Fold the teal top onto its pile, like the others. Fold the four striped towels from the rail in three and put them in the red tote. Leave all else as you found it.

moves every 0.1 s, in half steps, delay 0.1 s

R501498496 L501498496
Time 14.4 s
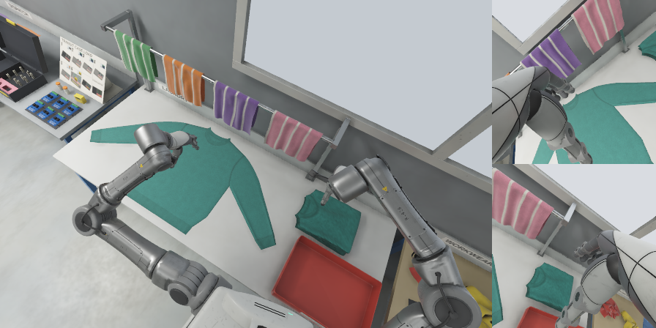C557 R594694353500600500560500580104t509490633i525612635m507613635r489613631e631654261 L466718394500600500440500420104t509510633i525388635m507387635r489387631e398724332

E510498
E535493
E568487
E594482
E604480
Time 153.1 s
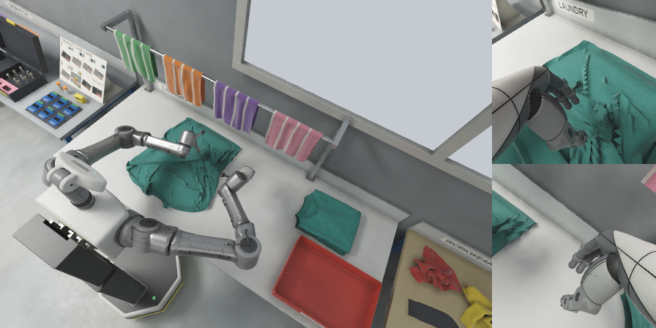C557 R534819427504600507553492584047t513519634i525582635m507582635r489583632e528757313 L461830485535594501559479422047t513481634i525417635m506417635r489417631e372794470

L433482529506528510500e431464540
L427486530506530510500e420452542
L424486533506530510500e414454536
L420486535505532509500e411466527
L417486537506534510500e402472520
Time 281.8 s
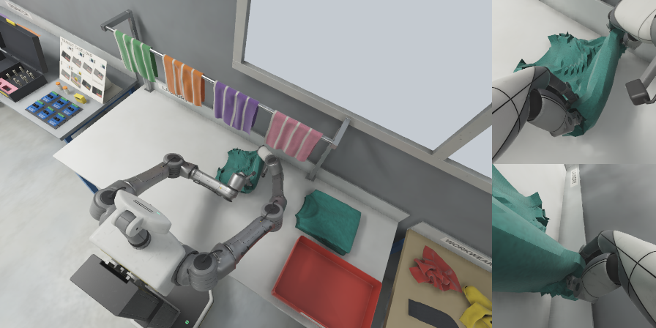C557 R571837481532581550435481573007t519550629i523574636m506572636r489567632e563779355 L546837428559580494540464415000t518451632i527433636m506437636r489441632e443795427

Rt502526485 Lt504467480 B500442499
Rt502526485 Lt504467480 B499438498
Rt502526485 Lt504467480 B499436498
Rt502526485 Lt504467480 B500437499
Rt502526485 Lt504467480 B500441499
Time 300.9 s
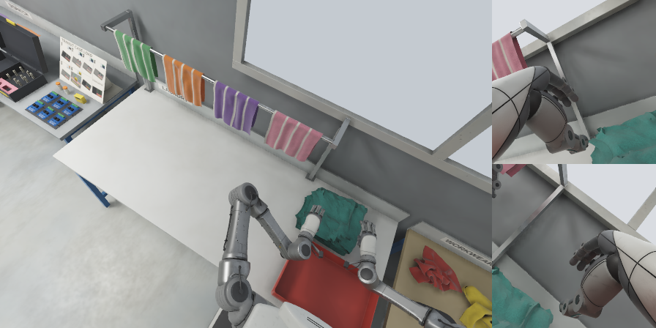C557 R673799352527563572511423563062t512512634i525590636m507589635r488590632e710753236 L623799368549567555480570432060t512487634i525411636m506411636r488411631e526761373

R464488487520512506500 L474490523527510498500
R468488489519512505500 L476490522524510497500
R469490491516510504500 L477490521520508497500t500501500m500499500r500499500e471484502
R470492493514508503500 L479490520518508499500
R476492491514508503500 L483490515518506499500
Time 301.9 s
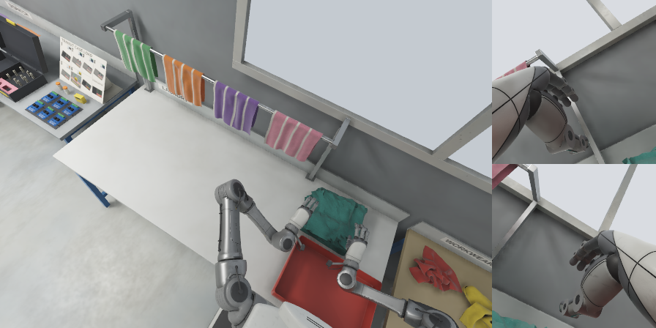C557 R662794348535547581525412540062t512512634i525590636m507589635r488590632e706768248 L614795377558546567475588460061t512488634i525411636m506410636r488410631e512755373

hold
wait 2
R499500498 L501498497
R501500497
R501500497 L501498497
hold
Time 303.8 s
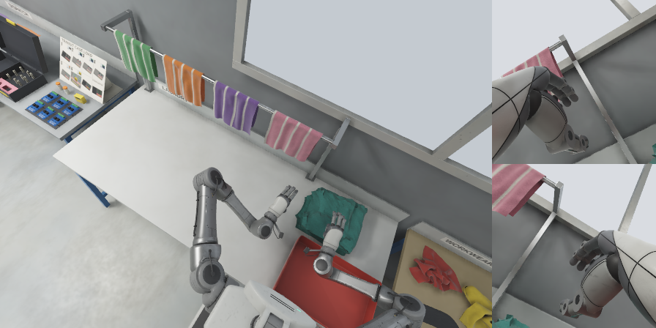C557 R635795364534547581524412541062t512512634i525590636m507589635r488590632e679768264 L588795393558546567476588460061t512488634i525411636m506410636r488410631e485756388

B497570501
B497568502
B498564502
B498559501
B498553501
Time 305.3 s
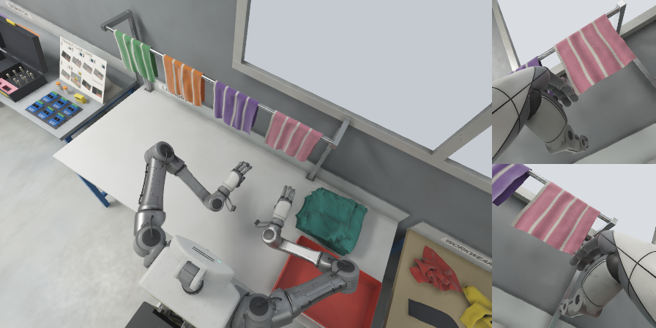C557 R582795394533547582524412541062t512512634i525590636m507589635r488590632e627768295 L534795423557546568476588460061t512488634i525411636m506410636r488410631e431756417

hold
hold
R504496507509500495500 L506498503507500496500
R506494515516500491500 L512496509516500491500
R509494523521500488500 L520498514521500488500
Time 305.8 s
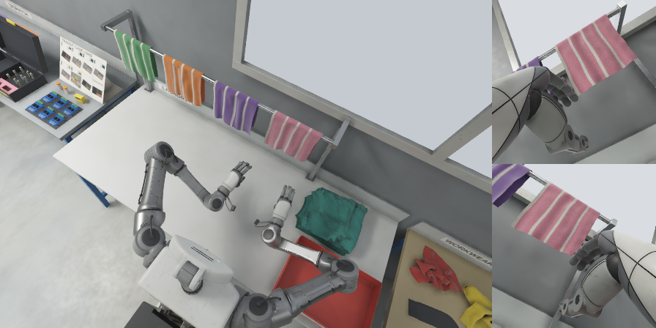C557 R582794395534545583523411539062t512512634i525590636m507589635r488590632e627769295 L535795423558545568477589461061t512488634i525410636m506410636r488410631e432756417

R511492526524500486500 L522498517524500486500e535522500
R513492530526500485500e486514527 L523498519526500485500
R514490531529500485500e483512531 L525496518528502484500
R514488531529500485500 L524496521528502484500e527542495
R514492531528500484500 L522498522528500484500e518554494
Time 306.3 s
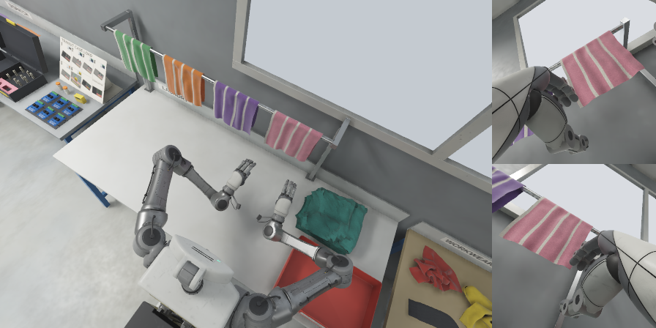C557 R585792403538521590511402518062t512512634i525590636m507589635r488590632e624773301 L541793429562521575489598482061t512488634i525410636m506410636r488410631e440762417

R514490531526500485500 L520496523526500485500e522544494
R515490529524500486500 L519494524524500486500e524540493
R516488528524500486500 L520492526524500486500e521538492
R517486529524500486500 L518490527524500486500e523536491
R519486533524502486500 L517488529526502485500e524534490
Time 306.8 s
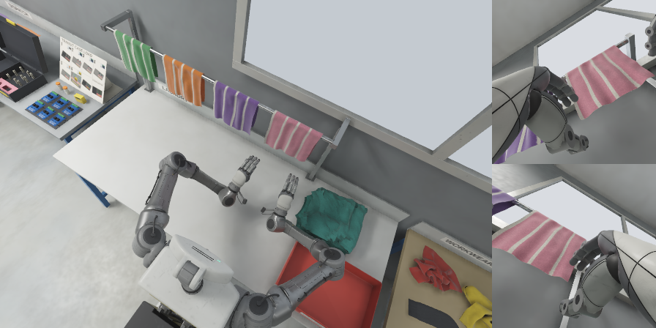C557 R590788412539493592497400494062t512512634i525590636m507589635r488590632e619777308 L547791435563494577503600506061t512488634i525410636m506410636r488410631e446773416

R519486533526502485500 L519486533525502483500e530540487
R518486531526500485500 L519486535523500484500e536536486
R518486531524500486500 L518486531522500487500e540534486
R517486529521500488500 L518486527522500487500e538538482
R515488526519500489500 L515486526519500489500
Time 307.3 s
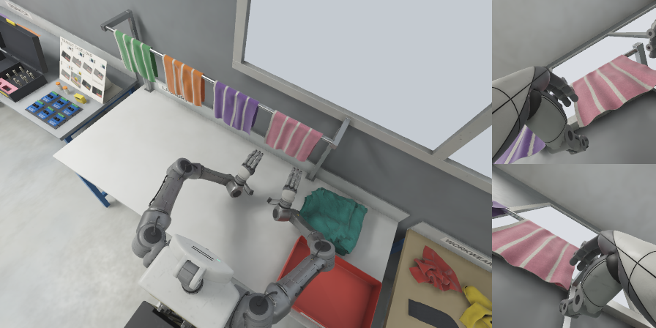C557 R595784421537467587483406471062t512512634i525590636m507589635r488590632e612781317 L552787444561467572517594528061t512488634i525410636m506410636r488410631e453782413

R512490521516500491500 L510488522516500491500
R510492513510502494500 L508490514512500493500
R505494504505502497500 L506494506
R500496500502500499500
hold
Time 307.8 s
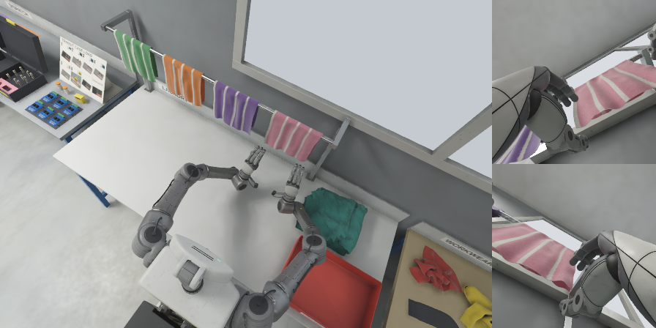C557 R599782426534454582476412460062t512512634i525590636m507589635r488590632e605784323 L556784450558454567525588540061t512488634i525410636m506410636r488410631e461787409

L496498498
hold
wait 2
L498498497
hold
hold
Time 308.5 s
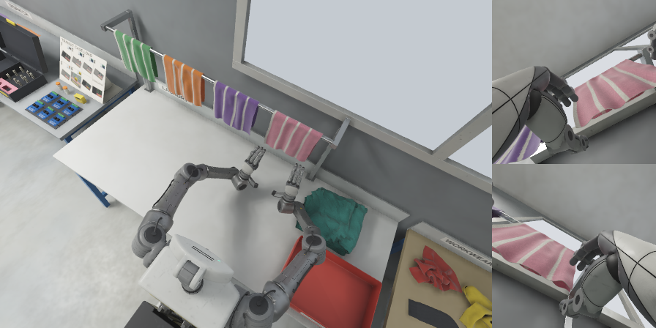C557 R599782426534454582476412460062t512512634i525590636m507589635r488590632e605784323 L556784450558454567524589540061t512488634i525410636m506410636r488410631e461787410

hold
R503488505t500501500i500499500m500499500r500499500 L506488510502500499500t500499500i500501500m500501500r500501500
R508476514t500502500m500498500r500498500 L513478522t500498500m500502500r500502500
R512468521t500504500i499498500m500499500 L517470529t500495500i500502500
R512468521t501512499i499494499m500497499r500498500 L518468531t501488499i500506499m500504499r500502500
R508470518499502498500t500501500i500498500m500499500 L516468528499498498500t500499500i500502500m500502500
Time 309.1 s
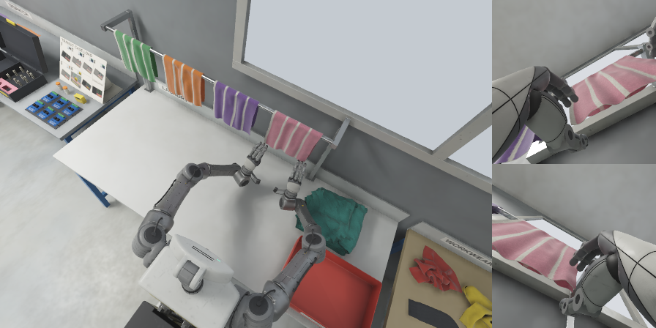C557 R601777430534453582476412460057t513515634i525588636m507588635r488588632e605782325 L559780455558453567525588540057t513485634i524412636m506412636r488411631e464786409

R507474512t500508500i500495500m500496500r500497500 L511474519t500493499i500505499m500504499r500504500
R504480507500500500500t500498500i500499500m500499500r500499500 L505482509500500500500t499503500i500501500m500502500r500503500
R501484502t500501500i500497500m500496500r500496500 L501486502t500500501r500501500
R500488500t500504500i500497500m500498500r500496500 L500486500t500502501r500503500
R499488498t501514498i500492499m500496499r500494500 L500488500t500492499i500504500m500502500r500506500
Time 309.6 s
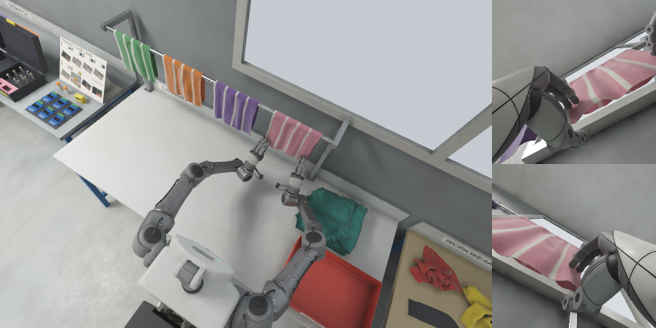C557 R602772433534454582475412460048t514520634i525583635m507584635r489585632e604780326 L561775459557453567525588540049t513481634i524416635m506416635r488415631e467784408

R499490498t500501500i500498500m500498500r500498500 L499490498t500499500i500501500m500501500r500501500
R499490498t500499500i500497500m500496500r500496500 L497490499t500497500i500503500m500504500r500502500
R499492498t499497501m500496501r500496500 Lt500498500i500504500m500505500r500504500
Rt500498500i501500500m500499500 L498494497
Rt501511498i500494499m500498499r500496500 Li500501500m500501500r500504500
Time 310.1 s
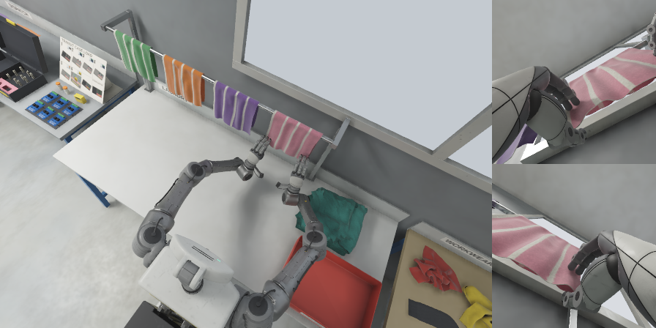C557 R603770433534454582475412460038t514524634i525578635m506578635r489578632e605778326 L562773459557453567525588540039t514477634i524421635m506421635r488421631e467782409

Rt500500501i500499500m500499500r500498500 Lt501487497i500506499m500503499r500504500
Rt500499500r500498500 Lt503472492i499515497m500508498
Rt500511498i499493499m500496500r500497500 Lt504460484i498523493m500513496
Rt500500501i500500501m500499500r500500499 Lt503470487i498519494m500512497r500504500
Rt499500500i500500501r500500499 Lt499489496i499509498m500507499r500506500
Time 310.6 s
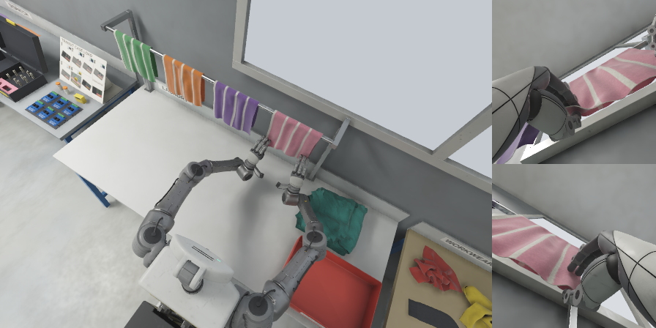C557 R603770433534453582475412460026t516532633i524572635m506576635r489574632e605778326 L562773459557453567525588540000t519449626i523435632m506432632r489426631e467782409

Rt500511497i500493498m500495499r500497500 Lt498497500i500507499m500502501r500506500
Rt503527491i499484495m500490498r500494500 Lt498500501i500506499m500499501
Rt503528489i498483494m500490497 Lt497509504i500501500m500497502r500499500
Rt500514495i499492498m500494499r500496500 Lt496519506i501495501m500494502r500496500
Rt498502500i500497500m500498500r500497500 Lt496521506i501493502m500494502r500495500
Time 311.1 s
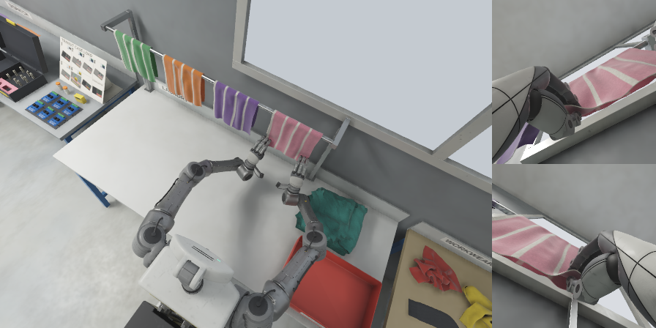C557 R603770433534454582475412460000t519549628i524563632m506566633r489569631e605778326 L562773459557453567525588540002t518453630i524436634m506433634r489431631e467782409

Rt498497502i500499501m500501501r500497500 Lr500497500
Rt498494503i500499501m500501501r500496500 Lm500498501
Rt498493503i500500501 Li500499500
Rt498494502i500502501m500500501r500497500
Rt499496502m500500501r500499500 Lt500497500i500502500r500503500
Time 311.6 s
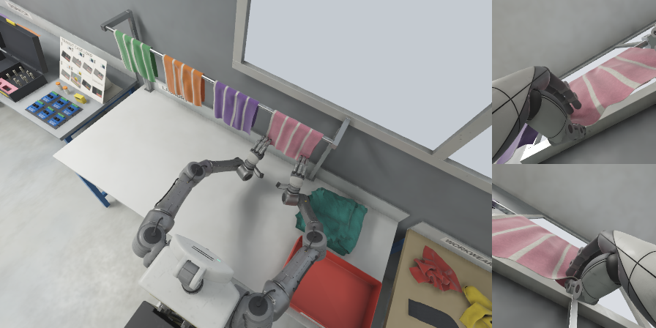C557 R603770433534454582475412460006t517543632i524563634m506567634r489564631e605778326 L562773459557453567525588540027t515471634i525428636m506428635r489427631e467782409

Rt499494502i501503501m500501501r500503500 Lt501490498i500506499m500502499r500507500
Rt498492502i501505501m500503501r500507500 Lt502483495i499510497m500505498
Rt499492501i501505501r500507500 Lt502480494i499511497m500506498
Lt500490497i499505498m500504499r500502500
Rm500501500 Lt499500500i500500501m500501500
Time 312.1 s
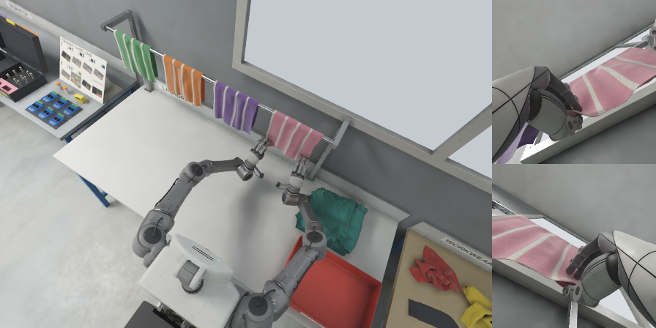C557 R603770433534454582475412460021t516532634i525569636m507569635r489570631e605778326 L562773459557453567525588540002t518453630i524438633m506433634r489434631e467782409

Lt498504502i500499501m500500501r500502500
Lt498506502i500498501m500499501r500502500
Rt500504499i499497499m500499499r500497500 Lt499503502i500499501m500500501r500502500
Rt501513497i499492498m500496499r500493500 Lt499503501r500502500
Rt502521493i499488496m500494498 Lt499502501i501499500
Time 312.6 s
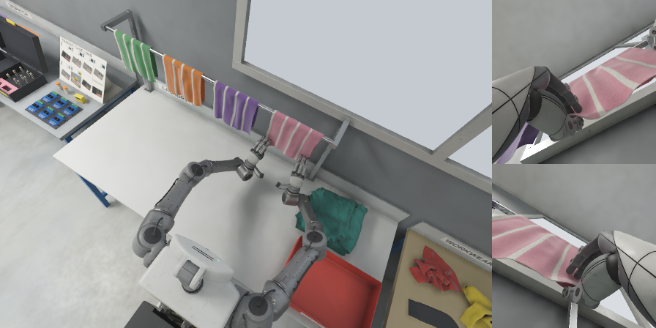C557 R603770433534454582475412460019t516533634i525568635m507569635r489569631e605778326 L562773459557453567525588540008t517459632i524436635m506433635r489437631e467782409

Rt502523492i499487496m500493498 Lt499502501i501500500r500502500
Rt503527487i498485494m499491497r500498500 Lt500498500i500502500m500502500
Rt502524488r500498500 Lt500492498i499505499m500503499
Rt503527485i497482492m500493497r500497500 Lt502482493i498510496m500506498r500501500
Rt503527485i497480492m500493498r500497500 Lt503474488i498515494m500509497r500501500
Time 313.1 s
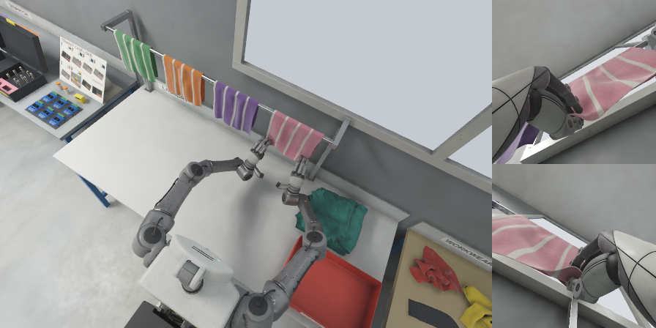C557 R603770433534454582475412460000t518547630i525562634m506560632r489562631e605778326 L562773459557453567525588540002t518456632i524439634m506436634r489439631e467782409

Rt503528484i497479491r500497500 Lt498508503i501496502m500500502r500499500
Rt503529484i497478491m500493498 Lt498506502i501496501m500497501r500500501
Rt503529484i497478490m500493497r500498500 Lt500490497i499506498m500502500r500502500
Rt503527485i500477490 Lt503472487i498516493m500509496r500503500
Rt503528484i498475489m499493497r500498500 Lt503472486i498516493
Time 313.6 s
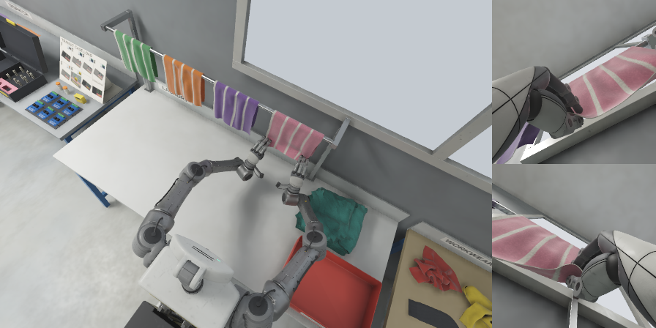C557 R603770433534454582475412460000t519551630i528560634m506558633r489559631e605778326 L562773459557453567525588540000t518454632i524439634m506438634r489440632e467782409

Rt503527484i492480491m499492497r500498500 Lt499507502i500497501m500500501r500503500
Rt503527484i494478490 Lt500494498i499504499m500501500r500501500
Rt503527484 Lt502478490i497513495m499506497
Rt503526485i498474488m501493497r500499500 Lt505464479i497521490m499510494
Rt502525485m501493497 Lt504465480m499510495
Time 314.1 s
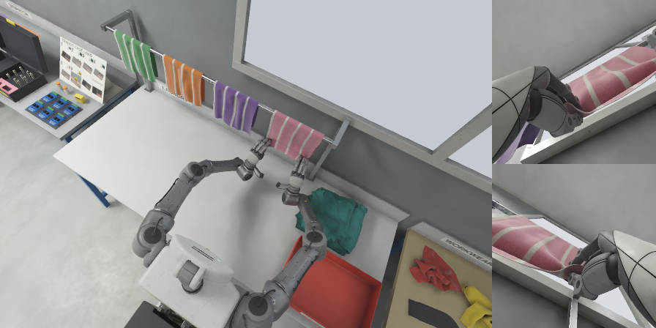C557 R603770433534454582475412460000t520555628i526563636m505556633r489556631e605778326 L562773459557453567525588540000t518453632i524438635m506441634r489443631e467782409

Rt502525486i494474488r500499500 Lt504466480
Rt502525485i495473488m499492496r500499500 Lt504466480i498522490
Rt502525485r500499500 Lt504466480i498523490r500501500
Rt502525484m500491496r500499500 Lt504466480
Rt503525484r500499500 Lt504467480
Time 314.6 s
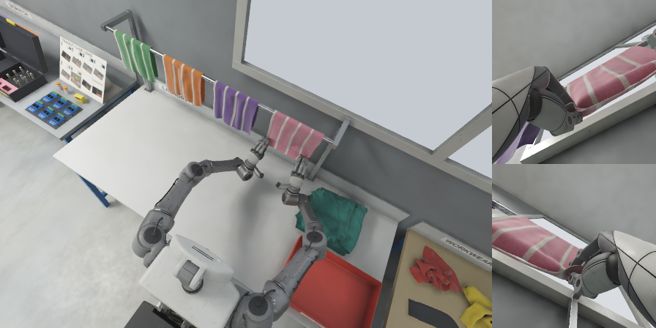C557 R603770433534454582475412460000t520555629i525563636m505556633r489555631e605778326 L562773459557453567525588540000t518451632i517437635m505444633r489443631e467782409

Rt503526484i495472487m500491496 Lt504467480
Rt503526484r500499500 Lt504467480
Rt503526484 Lt504467480
Rt503526484 Lt504467480
Rt503526484 Lt504467480
Rt503526484 Lt504467480
Rt503526484 Lt504467480
Rt503526484 Lt504467480 B496500500
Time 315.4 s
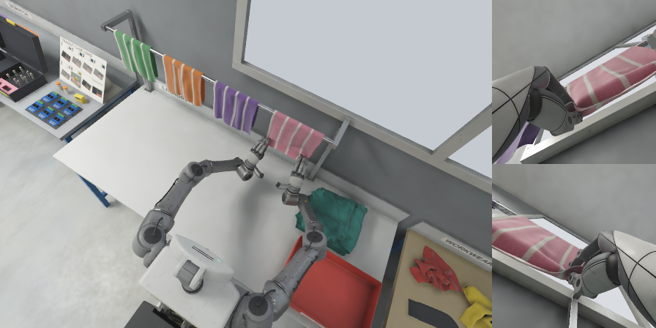C557 R603770433534454582475412460000t520555629i526562637m506556633r489554631e605778326 L562773459557453567525588540000t518451632i517437635m505444633r489443631e467782409

Rt503526484 Lt504467480 B486500500
Rt503526484 Lt504467480 B472501499
Rt503526484 Lt504467480 B458501498
Rt503526484 Lt504467480 B448501498
Rt503526484 Lt504467480 B442501498
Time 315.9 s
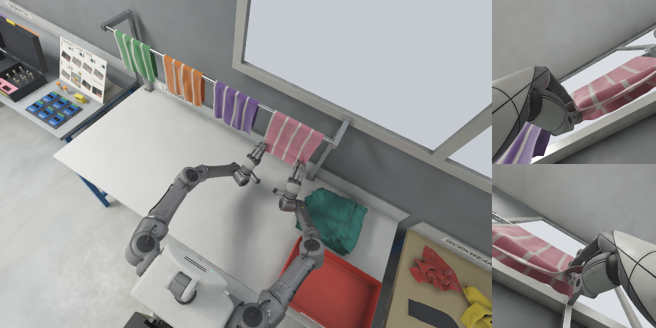C557 R596771421534454582475412460000t520555629i526563637m506556633r489554631e600778316 L555773448557453567525588540000t518451632i517437635m505444633r489443631e461782400

Rt503526484 Lt504467480 B440501498
Rt503526484 Lt504467480 B443501498
R501500502t503526484 Lt504467480 B452500499
Rt503526484 Lt504467480 B463500499
Rt503526484 Lt504467480 B476500499
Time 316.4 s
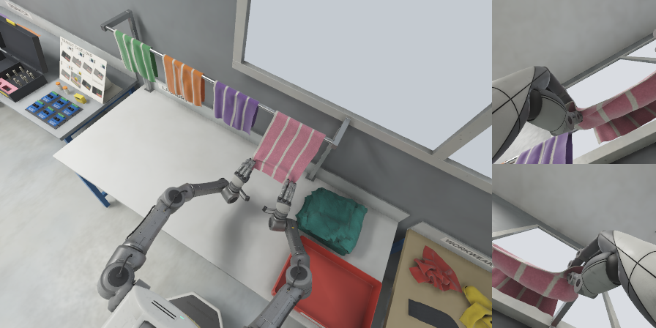C557 R581770395535453581475412460000t520555629i526563637m506556634r489554631e584778291 L540773422558453566526588540000t518451632i517437635m505444633r489443631e447783375

Rt503526484 Lt504467480
Rt503526484 Lt504467480
Rt503526484 Lt504467480
Rt503526484 Lt504467480
Rt503526484 Lt504467480
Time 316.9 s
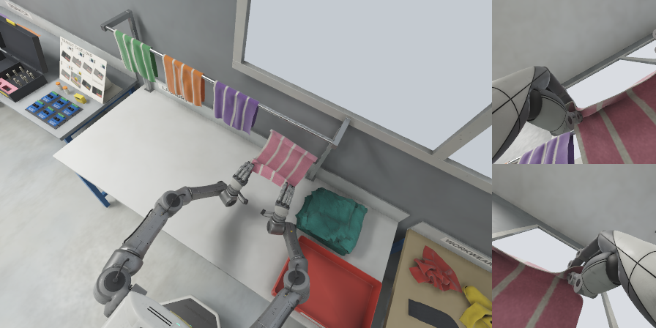C557 R581771393535454582475411461000t520555629i526563637m506556634r489554631e580779286 L540774420558453567525588540000t518451632i517437635m505444633r489443631e444783370

Rt503526484 Lt504467480
Rt503526484 Lt504467480
Rt503526484 Lt504467480
Rt503526484 Lt504467480
Rt503526484 Lt504467480
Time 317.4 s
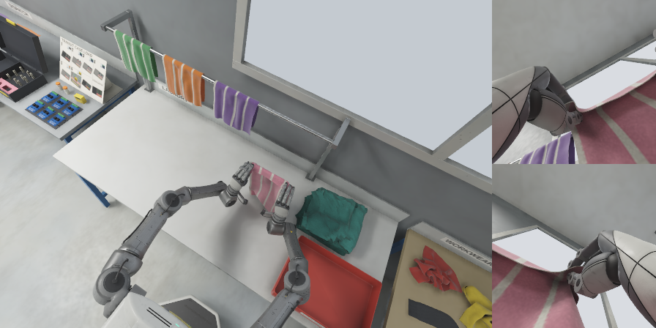C557 R580770393535454581475412460000t520555629i526563637m506556634r489554631e581778286 L539773419558453566525588540000t518451632i517437635m505444633r489443631e444782370

Rt503526484 Lt504467480
Rt503526484 Lt504467480
R494488490498500501500t503526484 L492488491498500501500t504467480
R485476479493500504500t503526484 L484472477493500504500t504467480
R476462468490500506500t503526484 L475456466490500506500t504467480
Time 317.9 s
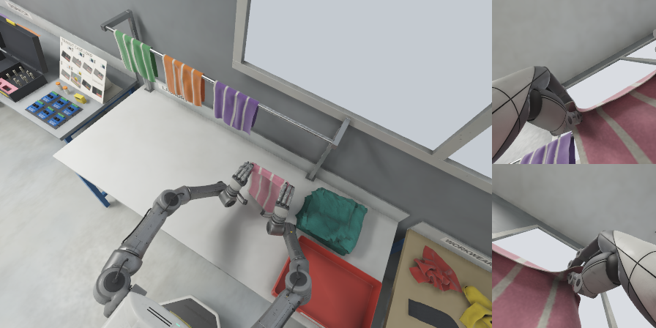C557 R579769392535455582475411462000t520555629i526563637m505556634r489554631e582778285 L539772418558454567525589539000t518451632i517437635m505444633r489443631e443782371

R471452459490498506500t503526484 L468446459490500506500t504467480
R470448458488498507500t503526484 L466442455488500507500t504467480
R470448458488498507500t503526484 L466440455487500510500t504467480
R469448456488498507500t503526484e529456466 L466440455487500510500t504467480e443450514
R469446456486498508500t503526484e525454468 L467442452488500507500t504467480e454452509
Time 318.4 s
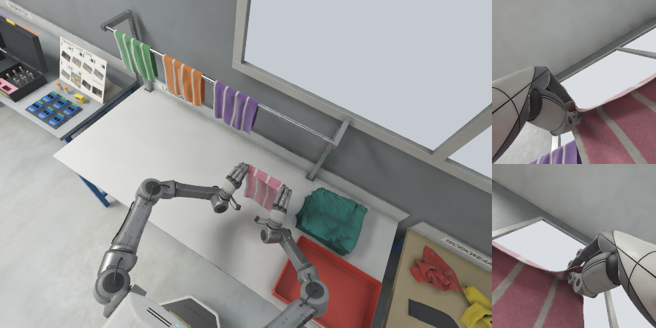C557 R572758382538468587483405472000t520556629i526563637m505556634r489554631e592767274 L530759408561468572517595528000t518451632i518437635m505444633r489443631e425769377

R470450458486498508500t503526484e520460471 L468446454488500507500t504467480
R472454458488500507500t503526484 L471448457488500507500t504467480
R475456459490500506500t503526484 L473452460488500507500t504467480
R476460461490498506500t503526484m500491495 L476458461488500507500t504467480
R478460464490498506500t503526484 L477460462490500506500t504467480
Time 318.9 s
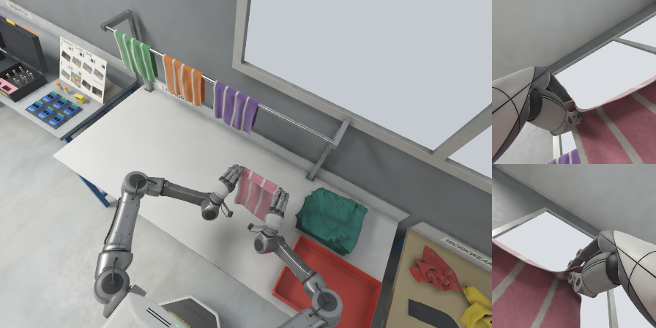C557 R565746371539481590490402484000t520556629i526563637m505556634r489554631e598756265 L523746397563482576510598516000t519451632i518437635m505444633r489443631e412758379

R479460466490500506500t503525484i494471486e510472478 L478462464490500506500t504467480
R479462466490500506500t503525484e506470482 L479462466490500506500t504467480e480472498
R479464466490500506500t503525484e506474482 L479464466490500506500t504467480e480468498
R479466466491500508500t503525484e505476485 L479464466490500506500t504467480e482472497
R479472466491500508500t503525484 L480470467490500506500t504467480e486480497
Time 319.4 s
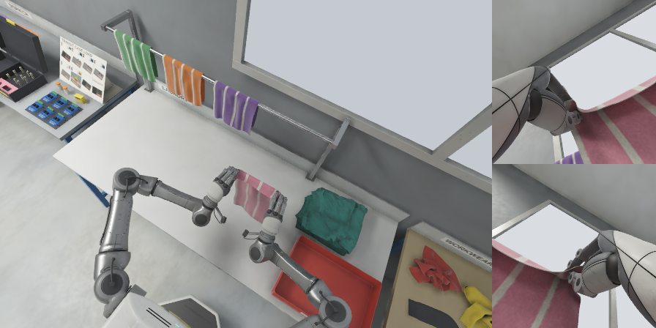C557 R559737363539494592496400495000t520556629i527563637m505556633r489554631e601748258 L517737388564494577503600505000t519451632i518437635m505444633r489443631e406751378

R480472467490502506500t503525484 L481474469490500506500t504467480e491482496
R480478467490502506500t503525484 L480478467490500506500t504467480e491486496
R479482466490500506500t503525484 L479482466490500506500t504467480e491484496
R478484464488500507500t503525484 L478486464490500506500t504468480
R477486462488500507500t503525484 L477486462490500506500t504468480
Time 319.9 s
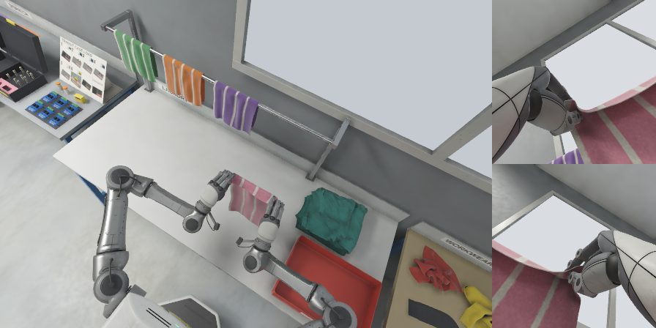C557 R554732354540505592503400504000t520556629i527563637m505556633r489554631e602742254 L512732380564505577497600495000t519451632i518437635m505444633r489443631e401745377

R477490462488500507500t503525484 L477488462488500507500t504468480
R478490464490500506500t503525484 L478490464488500507500t504468481e498486497
R479490466490500506500t502525484 L479490466490498506500t504468481e497482499
R481492469491502505500t502525484 L481492469491498505500t504468480e502488499
R486494476493502504500t502525484 L486494476493500504500t504468480e501492497
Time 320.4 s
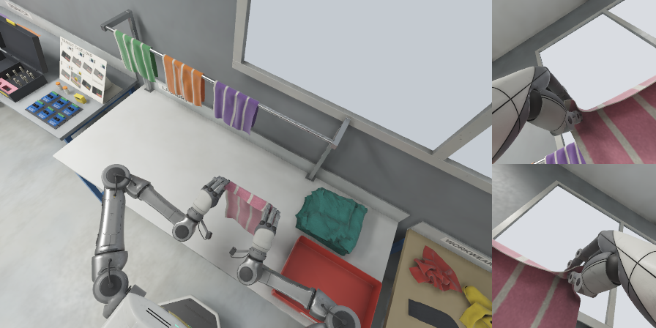C557 R549730345539517591509402515000t520557629i527563637m505556633r489554631e603739252 L507730371563517576491598485000t519450632i518437635m505444633r489443631e400741377

R489494486495500503500t502525484 L491494485495500503500t504468480
Rt502525484 Lt504468481
R498498497t502525484 Lt504468481
Rt502525484 Lt504468481
Rt502525484 Lt504468480
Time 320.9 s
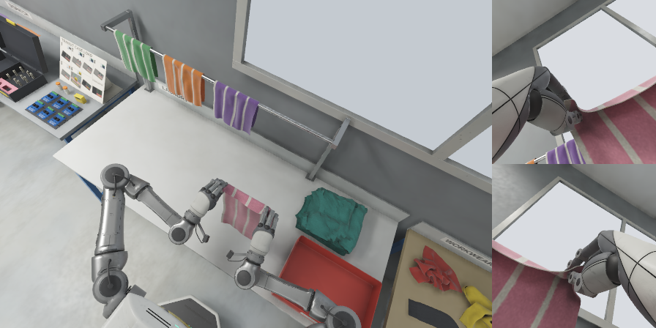C557 R547730343539521590511402518000t520557629i527563637m505556633r489554631e602738252 L505730368562521575489598482000t519450632i518437635m505444633r489443631e400740376

R498498497t502525484 Lt504468480
Rt502525484 Lt504468480
R497498495t502525484 L500498496t504468481
Rt502525484 Lt504468481
Rt502525484 Lt504468481
